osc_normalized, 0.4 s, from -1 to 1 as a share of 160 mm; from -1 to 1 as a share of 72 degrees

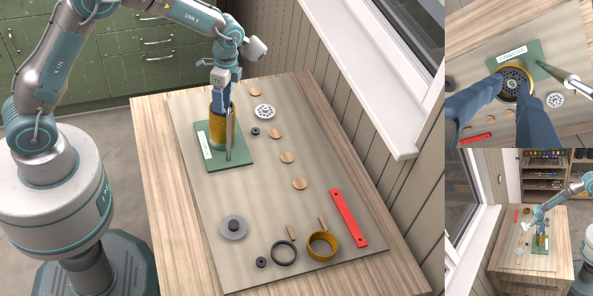R 542 179 186, -3 -6 -100, 44 89 -7, 30. Base. Camera 492 -837 1182, 3 64 -77, 100 -4 0

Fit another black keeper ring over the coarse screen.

[-0.007, -0.009, -0.061, 0.037, -0.014, 0.000, 0.19, 0.000, 0.000, 0.000]
